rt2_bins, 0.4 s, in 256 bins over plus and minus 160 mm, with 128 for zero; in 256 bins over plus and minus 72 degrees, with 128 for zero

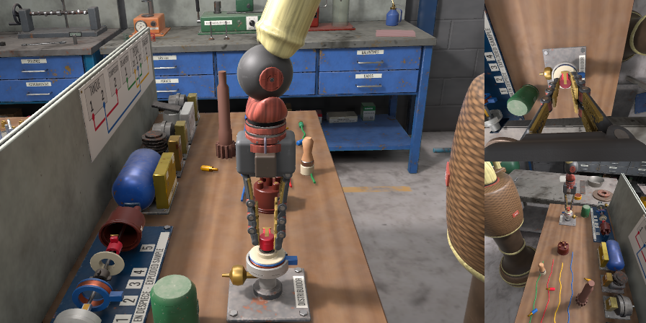R 491 271 933, 0 0 -100, -96 -28 0, 24. Camera 278 955 1391, 32 -85 -41, -94 -33 -3

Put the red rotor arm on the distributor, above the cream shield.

0 128 128 125 128 128 128 233
